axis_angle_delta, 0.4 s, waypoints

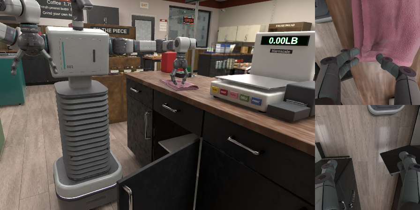R 489 -251 1059, 0 0 -100, 0 100 0, 126, tips 0 -75 146, 12 74 147, -12 74 147. L 432 529 949, 0 0 -100, 21 98 0, 34, tips 0 27 145, 12 -24 147, -12 -26 147. Camera 1464 -238 1185, -82 49 -30, 50 86 3

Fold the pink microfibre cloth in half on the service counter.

right position: 0.0 0.0 0.0
left position: -0.2 -0.3 -0.6; gripper: 3.1; thumb: 0.0 -0.2 0.0; index: 0.0 0.1 -0.1; middle: 0.0 0.2 -0.1
